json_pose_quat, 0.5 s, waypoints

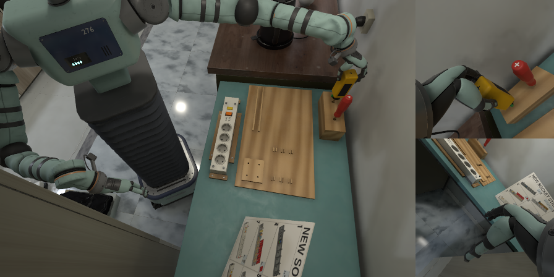R 439 -50 109, 0 0 -100, 47 88 0, 81, tips 13 -10 103, 18 89 104, 3 90 105. L 398 782 199, 0 0 -100, -56 -83 0, 36, tips 12 -15 104, 18 -65 105, 3 -63 104. Base. Camera 769 163 819, -50 12 -86, 38 92 -9
{"right": {"position": [0.439, -0.050, 0.109], "rotation": [0.001, 0.243, 0.970, 0.001], "gripper": 0.081, "thumb": [0.013, -0.010, 0.103], "index": [0.018, 0.089, 0.104], "middle": [0.003, 0.090, 0.105]}, "left": {"position": [0.398, 0.782, 0.199], "rotation": [0.001, 0.956, -0.293, -0.002], "gripper": 0.036, "thumb": [0.012, -0.015, 0.104], "index": [0.018, -0.065, 0.105], "middle": [0.003, -0.063, 0.104]}, "base": [0.000, 0.000, 0.000]}

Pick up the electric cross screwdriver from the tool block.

{"right": {"position": [0.439, -0.049, 0.109]}, "left": {"position": [0.399, 0.783, 0.226], "gripper": 0.022, "thumb": [0.014, -0.034, 0.100], "index": [0.018, -0.051, 0.102], "middle": [0.003, -0.058, 0.103]}}
